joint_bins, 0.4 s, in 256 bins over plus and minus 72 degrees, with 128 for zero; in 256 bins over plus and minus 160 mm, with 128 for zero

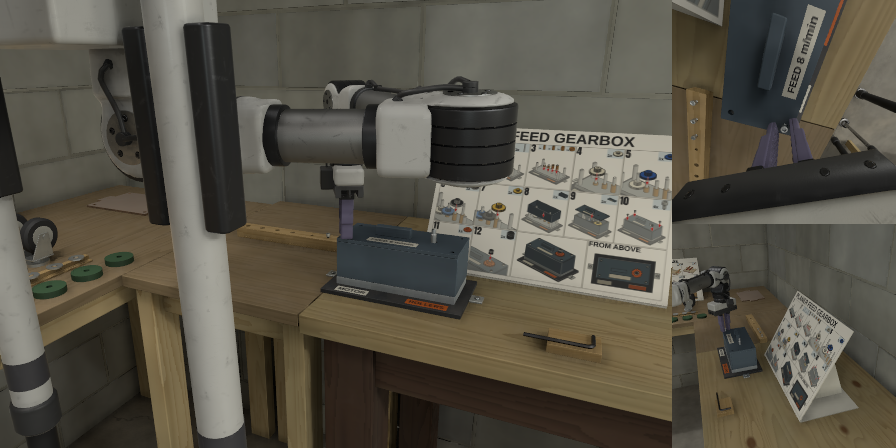R joints 87 91 -87 137 93 -91 -70, 553 -106 109, 0 1 -100, -87 -50 -1, 17. Torso joints 636. Base. Camera -237 -459 399, 86 41 -31, 42 -91 -1

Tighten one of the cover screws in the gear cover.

128 127 129 128 128 126 44 39 126 128 128 128
